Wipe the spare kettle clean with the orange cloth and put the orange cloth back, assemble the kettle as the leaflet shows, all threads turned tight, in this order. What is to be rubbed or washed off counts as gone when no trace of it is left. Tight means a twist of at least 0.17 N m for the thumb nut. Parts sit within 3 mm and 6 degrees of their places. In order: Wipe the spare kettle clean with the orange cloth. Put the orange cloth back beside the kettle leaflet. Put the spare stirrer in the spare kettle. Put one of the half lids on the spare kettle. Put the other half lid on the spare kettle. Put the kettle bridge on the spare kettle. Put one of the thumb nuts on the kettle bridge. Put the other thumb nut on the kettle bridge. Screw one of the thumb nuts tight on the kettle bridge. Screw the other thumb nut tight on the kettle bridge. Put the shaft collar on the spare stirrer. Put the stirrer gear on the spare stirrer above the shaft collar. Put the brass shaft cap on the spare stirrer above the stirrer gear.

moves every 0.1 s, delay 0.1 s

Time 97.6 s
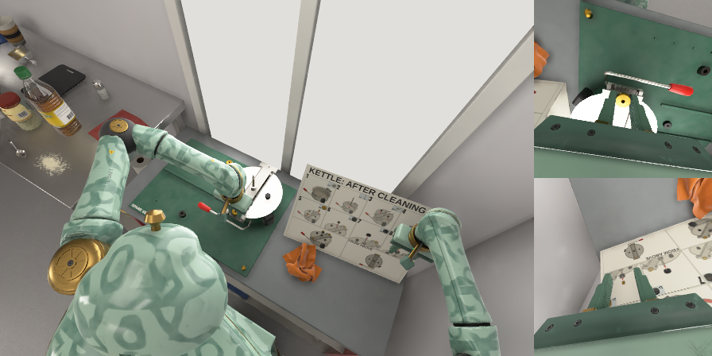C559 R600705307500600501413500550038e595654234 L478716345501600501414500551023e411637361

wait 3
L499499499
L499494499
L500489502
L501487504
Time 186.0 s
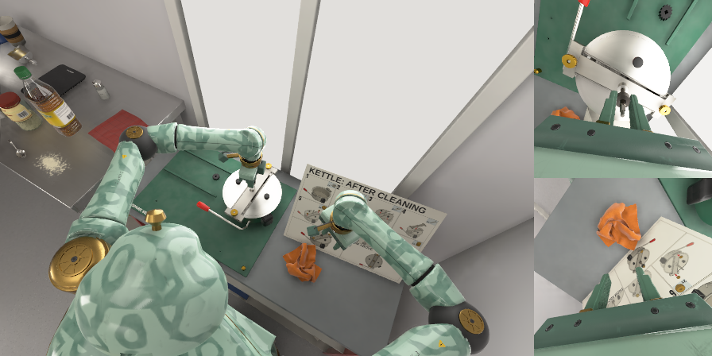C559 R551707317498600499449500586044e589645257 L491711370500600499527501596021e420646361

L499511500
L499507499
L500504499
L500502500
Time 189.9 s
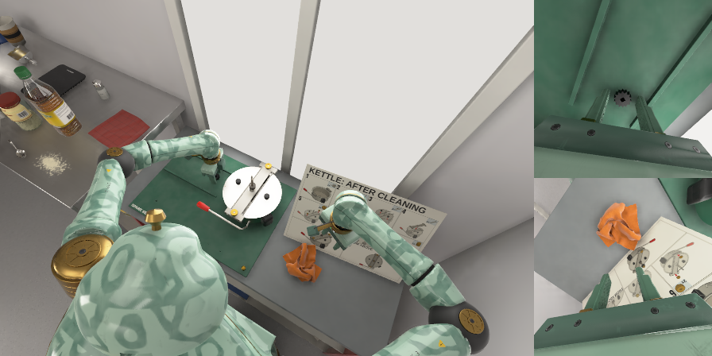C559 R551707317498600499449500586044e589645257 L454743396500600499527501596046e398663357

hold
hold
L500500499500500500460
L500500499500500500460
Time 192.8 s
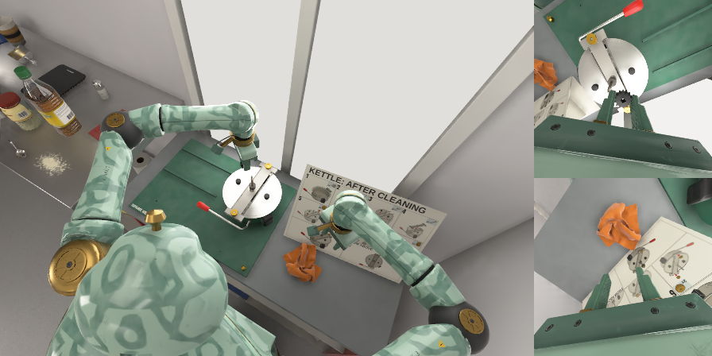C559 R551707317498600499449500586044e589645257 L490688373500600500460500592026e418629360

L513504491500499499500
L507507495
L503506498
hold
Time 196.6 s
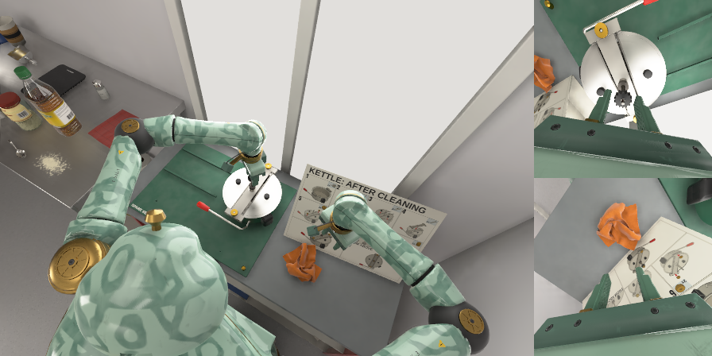C559 R551707317498600499449500586044e589645257 L492702370500600499459501591040e420637361

L500498499
L500491499
L499484497
L495481490
L492482481500499500497
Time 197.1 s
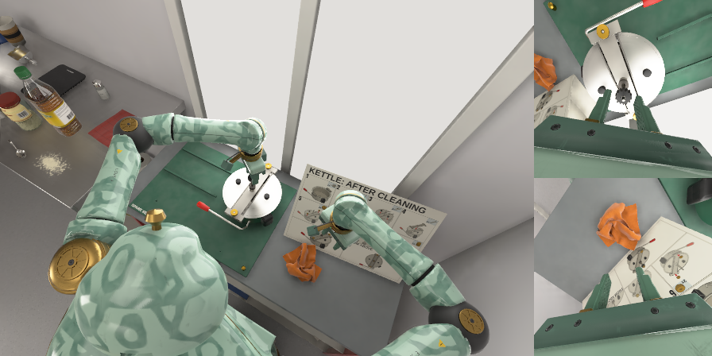C559 R551707317498600499449500586044e589645257 L491696368501600500459501591040e418634361

L492490472
L492501465
L494513459499498501500
L496523456
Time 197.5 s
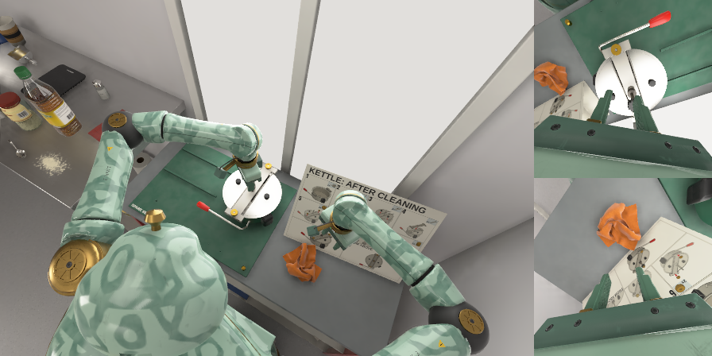C559 R551707317498600499449500586044e589645257 L488695356501600500458500591037e415631360

L497530455500498500500
L498532456500498500500
L498533457499498500500
L498533457499497500500
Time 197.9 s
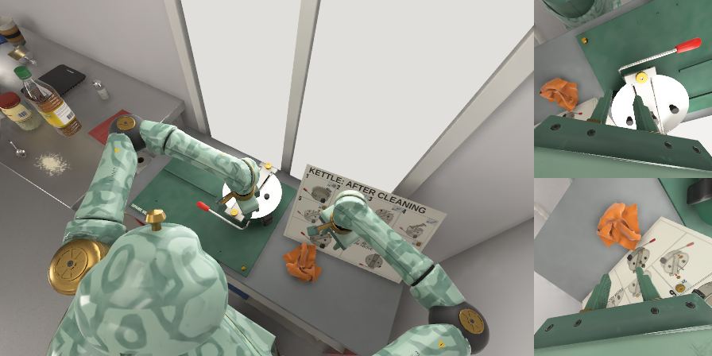C559 R551707317498600499449500586044e589645257 L486709336500600500455500589037e421637361

L498534458
L498534458500498499500
L498533460500498499500
L498531463500498500500
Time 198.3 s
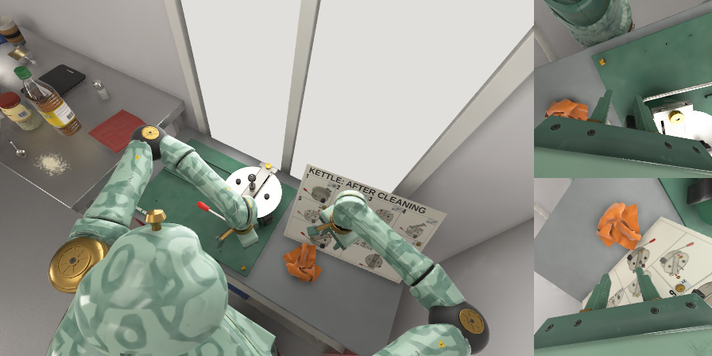C559 R551707317498600499449500586044e589645257 L485726316500600500451500587037e432646359

L499526470
L499521478
L499516487
L499511494
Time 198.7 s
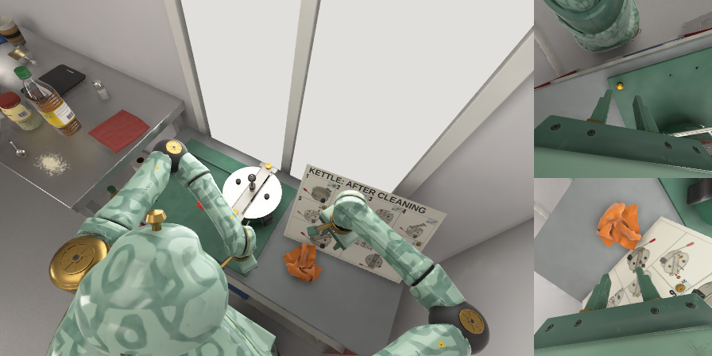C559 R551707317498600499449500586044e589645257 L485735306500600500450500587037e439654356

L499505498
hold
hold
hold
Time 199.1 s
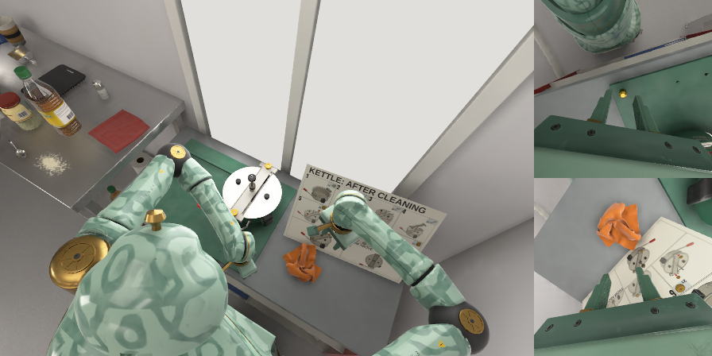C559 R551707317498600499449500586044e589645257 L484737305500600500450500587037e439656356

hold
L501506500
L501512501
L500511501
L499508500
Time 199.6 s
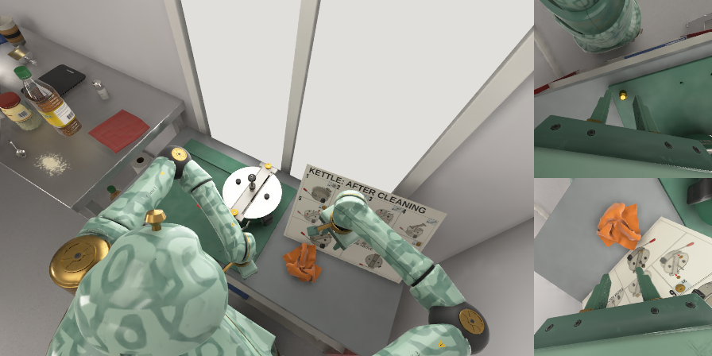C559 R551707317498600499449500586044e589645257 L485741306500600500450500587037e439658356

L500505499
L500503499
L500502500
hold
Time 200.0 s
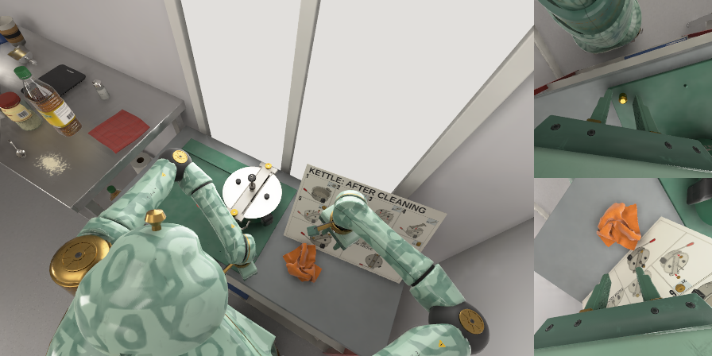C559 R551707317498600499449500586044e589645257 L485743306500600500450500587037e439660355

hold
L500499499500500500463
hold
hold
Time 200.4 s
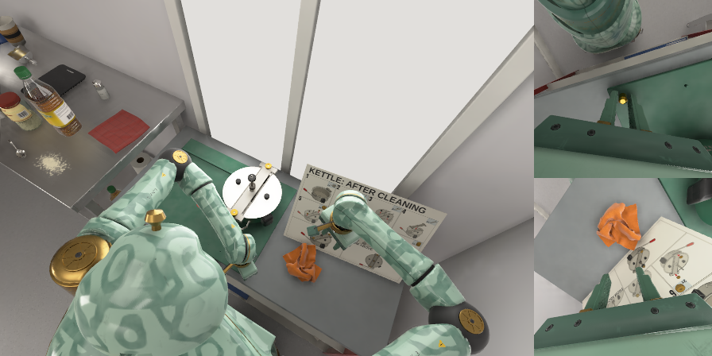C559 R551707317498600499449500586044e589645257 L485743306500600500450500587013e440660355

hold
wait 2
L499492500
L500484502
L501477508
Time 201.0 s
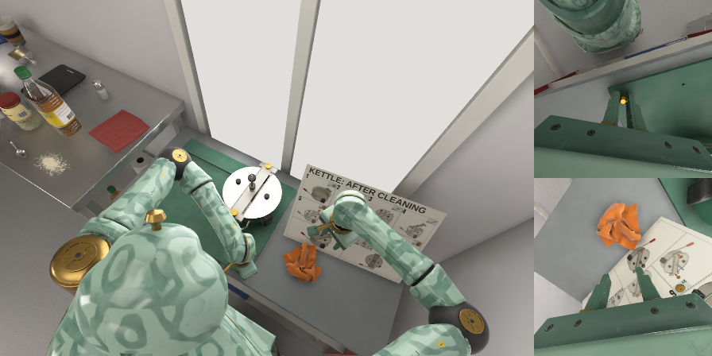C559 R551707317498600499449500586044e589645257 L485738306500600500450500587013e439657356

L501471515
L502465524
L503462529
L503462532
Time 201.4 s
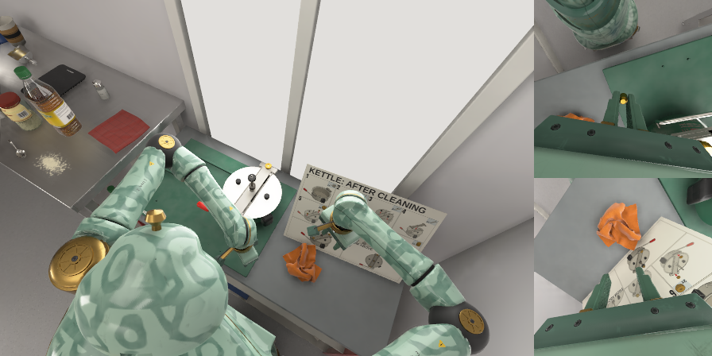C559 R551707317498600499449500586044e589645257 L486723318500600500450500587013e433645359

L504462534
L504462535e479478502
L503462535
L503464536
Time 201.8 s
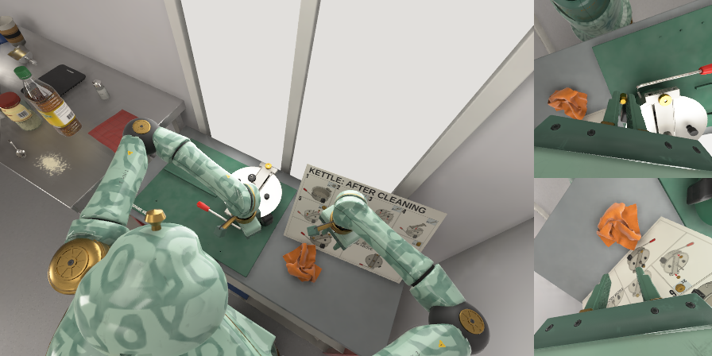C559 R551707317498600499449500586044e589644256 L488708331500600500450500587013e423634360

L504465536
L504466538
L504468540
L504472541
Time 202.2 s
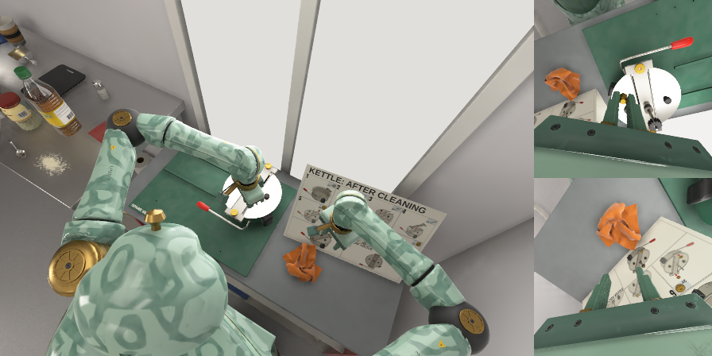C559 R551707317498600499449500586044e589645257 L490691351500600499450501587013e419627359

L504477542
L504487540
L504497535
L503505525
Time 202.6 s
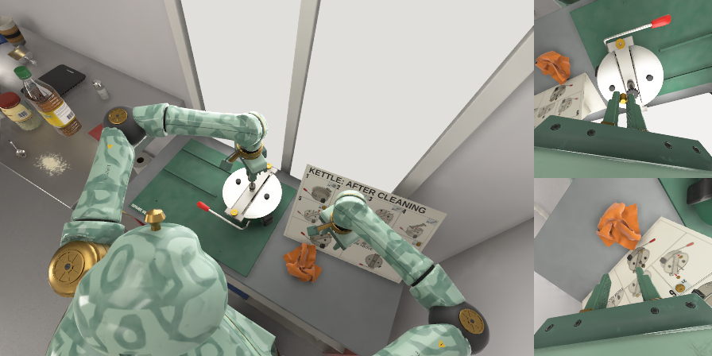C559 R551707317498600499449500586044e589644257 L492687366500600499450501587013e420626359

L501509516
L500509508
L500507502
hold
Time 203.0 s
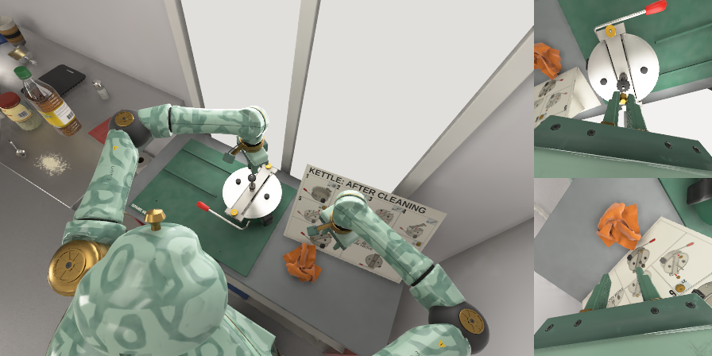C559 R551707317498600499449500586044e589644257 L493691371500600500450500587013e421629360

L500501499
hold
hold
hold
L498505498
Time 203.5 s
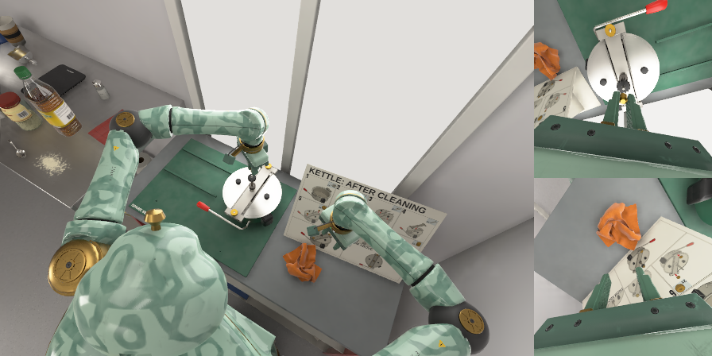C559 R551707317498600499449500586044e589644257 L493691370500600500450500587013e421629360

L497512497
L497513498
L499510499
L500507499
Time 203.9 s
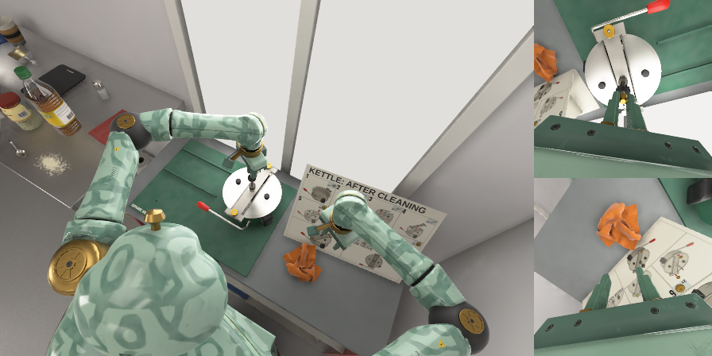C559 R551707317498600499449500586044e589645257 L492696370500600500450500587013e420632360

L500505499
hold
L499501500
hold
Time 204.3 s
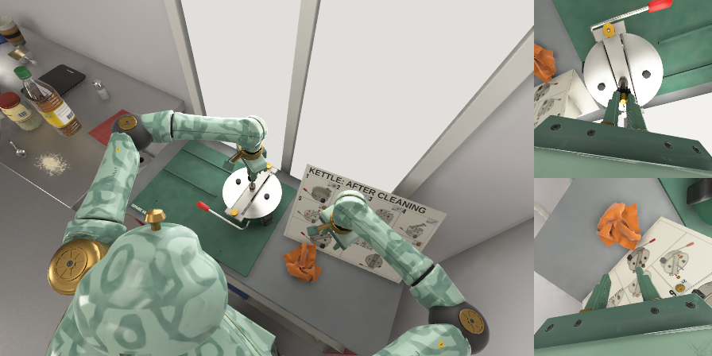C559 R551707317498600499449500586044e589644257 L492697370500600500450500587013e420633360

hold
hold
L500501499
L500503499
L500504500
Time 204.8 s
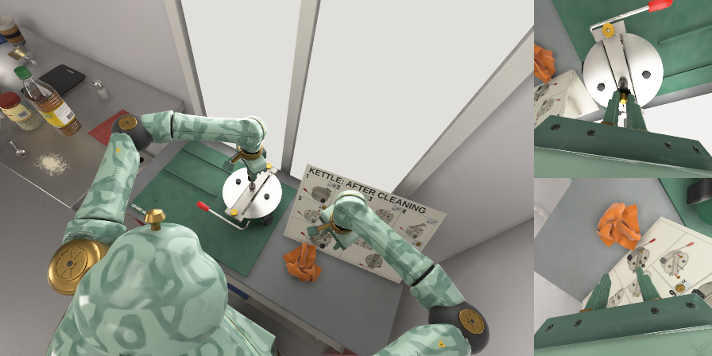C559 R551707317498600499449500586044e589644257 L492698370500600500450500587013e420634360

L500504500
L500505499
L499506500
L499506500
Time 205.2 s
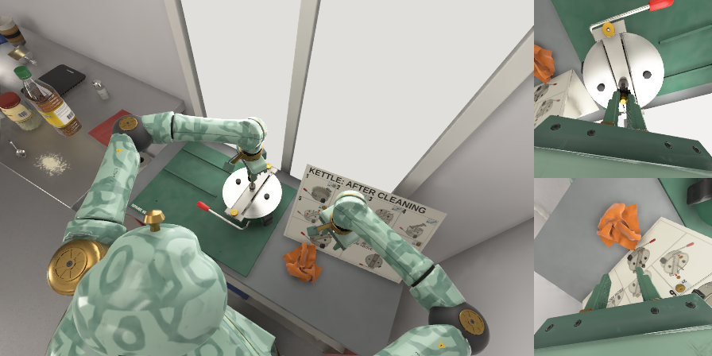C559 R551707317498600499449500586044e589644257 L492699370500600500450500587013e420634360

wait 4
L499504500
L499502500
L500500500
L500498499
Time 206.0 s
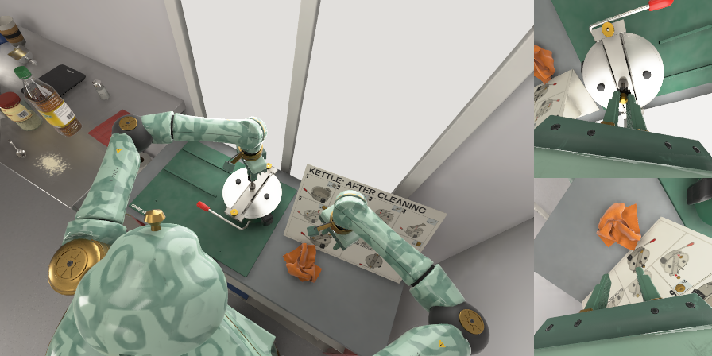C559 R551707317498600499449500586044e589645257 L492699370500600500450500587013e420634360

L499496499
L499495500
hold
hold
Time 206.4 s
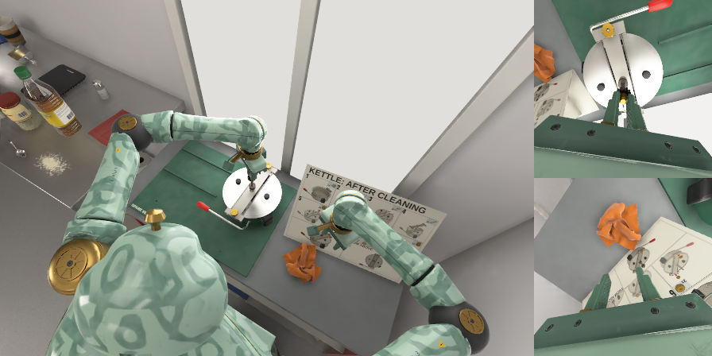C559 R551707317498600499449500586044e589644257 L492698370500600500450500587013e420633360

L500499499
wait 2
L500501500
L500502500
L500502499
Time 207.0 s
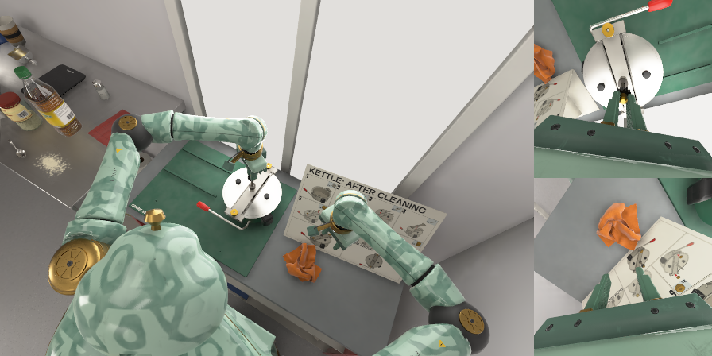C559 R551707317498600499449500586044e589644257 L492698370500600500450500587013e420634360

L500501499500500500513
hold
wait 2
L499499500
L499492499
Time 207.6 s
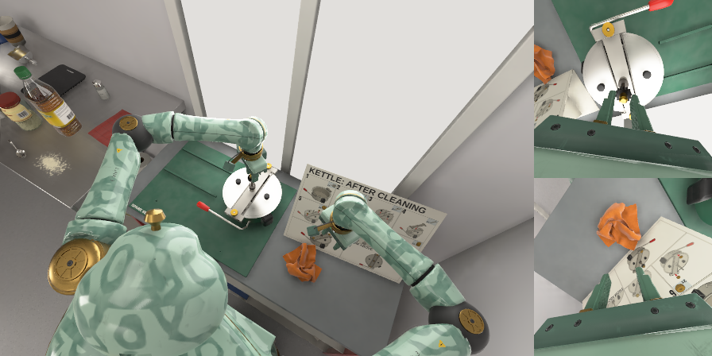C559 R551707317498600499449500586044e589644257 L492699370500600500450500587026e420634360

L499485499
L496483500
L490483502500500500519
L479484504
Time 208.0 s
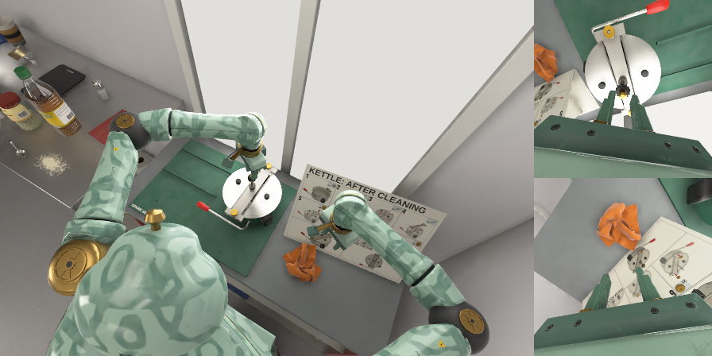C559 R551707317498600499449500586044e589644257 L491693370500600500450500587027e418630360

L470487506
L461492508
L457498509
L459501508
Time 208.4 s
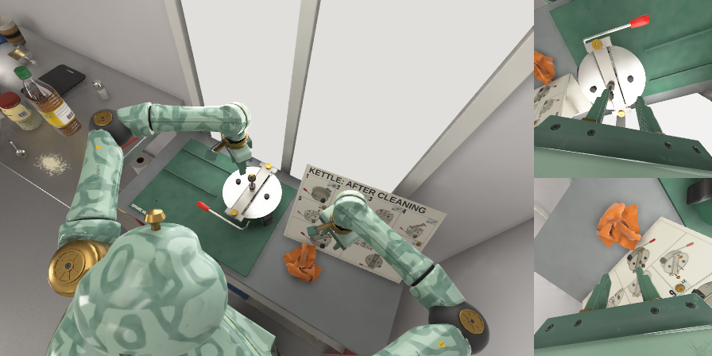C559 R551707317498600499449500586044e589645257 L474688374501600500450500587045e402629359

L464502507
L472502506
L479502504
L486501502
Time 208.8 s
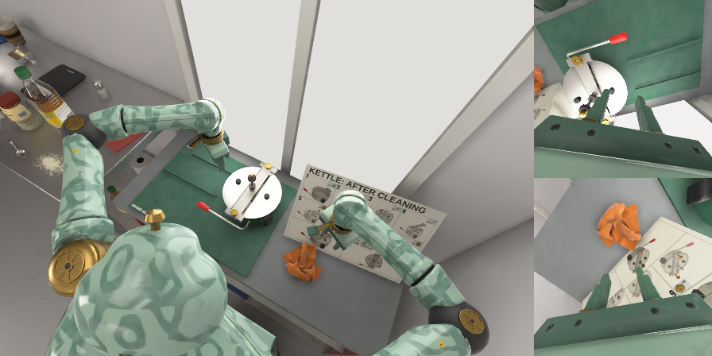C559 R551707317498600499449500586044e589645256 L462689377500600500450500587045e391631357

L491500502
hold
hold
hold
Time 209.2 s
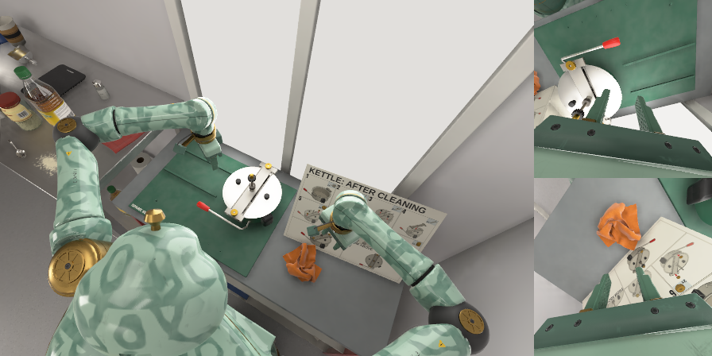C559 R551707317498600499449500586044e589644257 L459689378500600500450500587045e389631356

L499499499
hold
hold
hold
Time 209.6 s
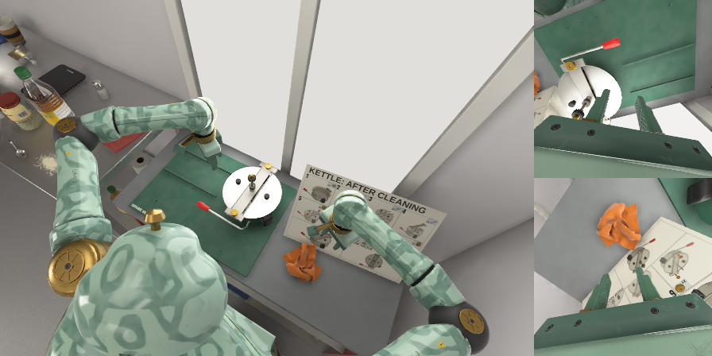C559 R551707317498600499449500586044e589644257 L459689378500600500450500587045e389631356

hold
hold
hold
hold
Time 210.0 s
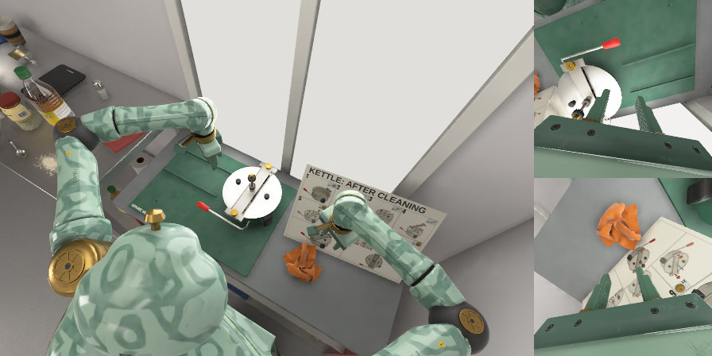C559 R551707317498600499449500586044e589644257 L459689378500600500450500587045e389631356

hold
hold
hold
hold
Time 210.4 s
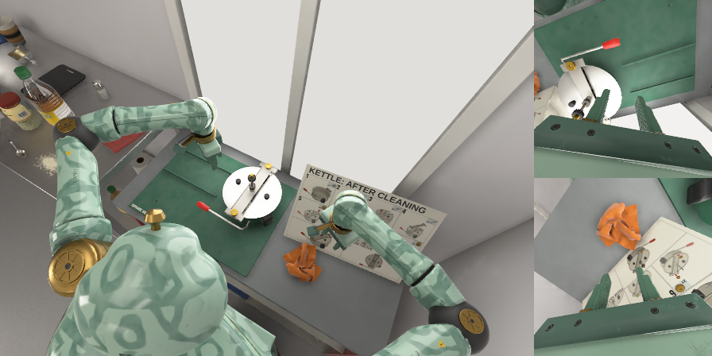C559 R551707317498600499449500586044e589644257 L459689378500600500450500587045e389631356

done
